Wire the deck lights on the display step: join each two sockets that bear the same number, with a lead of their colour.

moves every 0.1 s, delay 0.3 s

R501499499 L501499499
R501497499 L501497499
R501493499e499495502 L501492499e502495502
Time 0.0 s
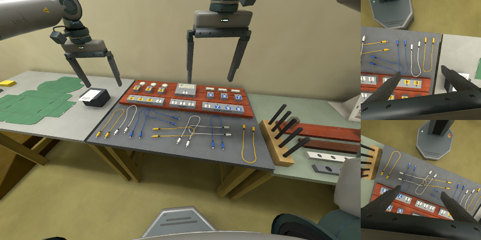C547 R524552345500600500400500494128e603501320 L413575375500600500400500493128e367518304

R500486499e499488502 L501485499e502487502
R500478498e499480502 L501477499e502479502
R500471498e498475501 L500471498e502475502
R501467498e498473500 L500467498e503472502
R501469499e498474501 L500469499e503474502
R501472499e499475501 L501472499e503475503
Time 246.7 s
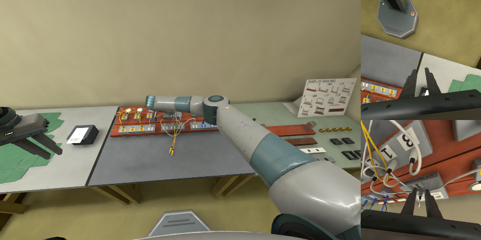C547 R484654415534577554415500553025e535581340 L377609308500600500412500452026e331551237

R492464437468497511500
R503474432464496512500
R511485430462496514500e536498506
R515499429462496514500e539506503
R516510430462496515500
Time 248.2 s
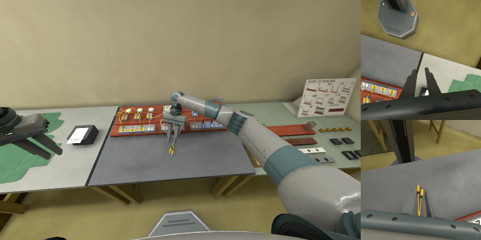C547 R486656347484580442405504532025e566600335 L377609308500600500412500452026e331551237

R501501498499500501500
hold
R501499499
hold
R500499497503499500490
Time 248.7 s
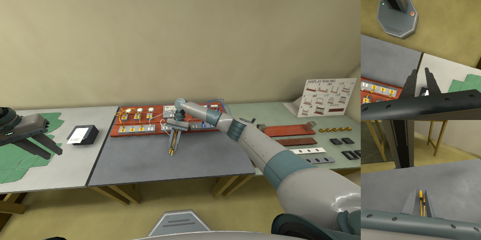C547 R488661342479571433405501531025e567605332 L377609308500600500412500452026e331551237

R499500493506496499500
R498502488509494498500
R496505484511493497500
R496508483511493498500
R497511485509494498500
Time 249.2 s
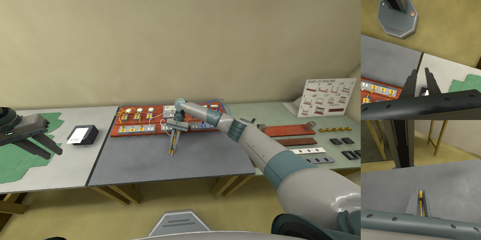C547 R487661341479572434405500530015e567605332 L377609308500600500412500452026e331551237

R499512489506496499500
R500513494
R501511499
R502509502
R502506505
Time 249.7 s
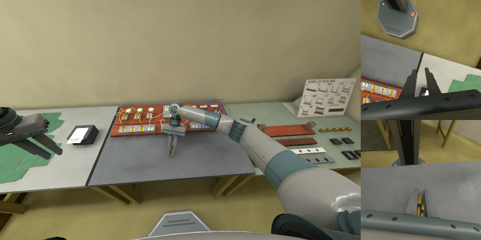C547 R486665335488581443402500521015e568606331 L377609308500600500412500452026e331551237

R503503508
R503500510
R503499511
R503499509
R503499507
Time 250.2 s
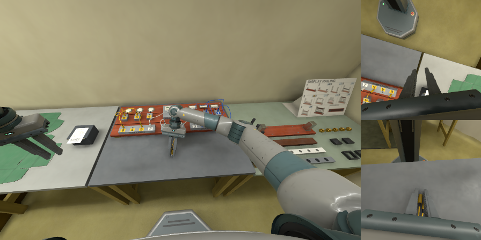C547 R486669336488582444402499520015e567607331 L377609308500600500412500452026e331551237

R502500504
hold
hold
R501499500
R501499500500500500484
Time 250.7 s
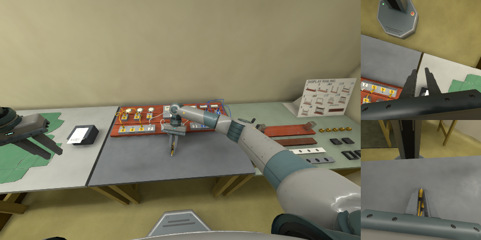C547 R487669340488582444402499520015e566606332 L377609308500600500412500452026e331551237

hold
hold
hold
hold
hold
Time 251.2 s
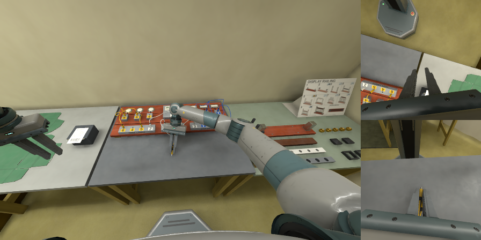C547 R487669341488582444402499520010e566606332 L377609308500600500412500452026e331551237

R501491500501501500500
R501482502501502499500
R500467506503505499500
R499457509505509499500
R498449513506512500500
R499448516507514500500
R498448520506514500500e510478509
